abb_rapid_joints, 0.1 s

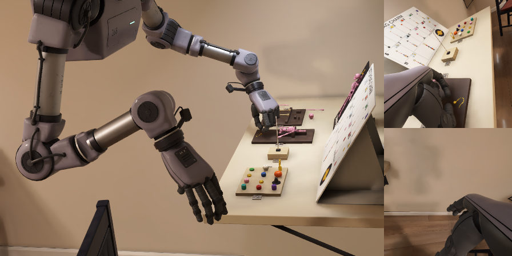R joints -20 10 136 0 -90 40, 326 -305 162, -8 23 -97, 84 -50 -19, 96, tips 15 -12 123, 26 105 124, 5 106 125, -16 106 122, -40 102 103. L joints -17 55 82 96 -52 -75, 324 523 23, 0 0 -100, -67 74 0, 5, tips 15 -32 108, 22 -61 110, 5 -43 74, -11 -40 66, -27 -38 60. Torso joints 690. Base. Camera 678 -1446 724, -28 91 -32, 96 26 -11
T_ROB_R: MoveAbsJ [-19.9,9.9,136.0,-0.1,-90.3,40.1], vmax, fine, tool0;
T_ROB_R: g_MoveTo 96.0;
T_ROB_R: Set_thumb [15.0,-12.1,123.1];
T_ROB_R: Set_index [25.9,105.5,124.4];
T_ROB_R: Set_middle [5.0,106.4,125.3];
T_ROB_R: Set_ring [-16.1,106.2,121.7];
T_ROB_R: Set_little [-39.7,102.0,103.2];
T_ROB_L: MoveAbsJ [-17.5,54.9,82.2,96.0,-51.7,-74.6], vmax, fine, tool0;
T_ROB_L: g_MoveTo 5.2;
T_ROB_L: Set_thumb [15.3,-32.1,108.4];
T_ROB_L: Set_index [22.1,-61.2,110.1];
T_ROB_L: Set_middle [5.0,-43.4,74.2];
T_ROB_L: Set_ring [-11.3,-40.3,65.9];
T_ROB_L: Set_little [-27.1,-37.9,59.9];
Set_torso [689.8];
Set_base [0.0,0.0,0.0];

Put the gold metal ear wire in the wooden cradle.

T_ROB_R: MoveAbsJ [-19.8,9.8,135.9,-0.1,-90.3,40.1], vmax, fine, tool0;
T_ROB_R: Set_thumb [15.0,-12.0,123.1];
T_ROB_R: Set_index [25.9,105.4,124.4];
T_ROB_R: Set_ring [-16.1,106.2,121.8];
T_ROB_L: MoveAbsJ [-17.2,53.4,81.3,95.0,-51.6,-75.1], vmax, fine, tool0;
T_ROB_L: Set_thumb [15.2,-32.2,108.4];
T_ROB_L: Set_index [22.4,-61.2,110.0];
T_ROB_L: Set_middle [5.0,-43.6,73.8];
T_ROB_L: Set_ring [-11.5,-40.3,65.4];
T_ROB_L: Set_little [-27.2,-38.1,59.3];
